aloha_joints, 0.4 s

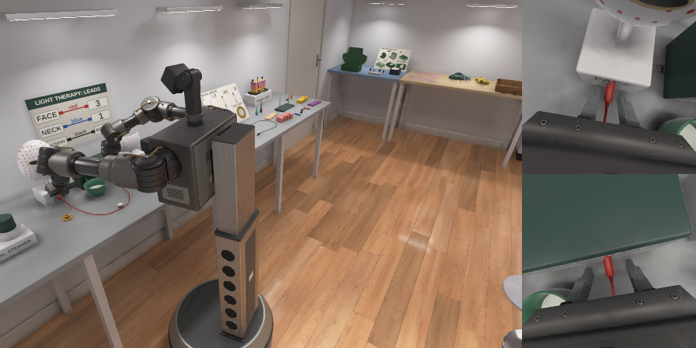R joints 94 4 -123 64 -56 -7 -14, 712 -127 43, 42 -9 -90, -22 -98 0, 58. L joints 91 11 -122 61 -36 -8 -47, 767 132 43, 56 -13 -82, -22 -97 0, 30. Torso joints 742. Base. Camera -594 980 909, 31 -81 -49, -93 -36 1
[1.590, 0.190, -2.128, 1.071, -0.630, -0.148, -0.825, 0.28, 1.646, 0.066, -2.141, 1.112, -0.974, -0.129, -0.239, 0.52, 0.742, 0.000, 0.000, 0.000]

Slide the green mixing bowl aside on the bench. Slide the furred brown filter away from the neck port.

[1.671, 0.260, -2.087, 1.260, -0.709, -0.189, -0.752, 0.28, 1.751, 0.167, -2.082, 1.365, -1.068, -0.177, -0.134, 0.52, 0.742, 0.000, 0.000, 0.000]
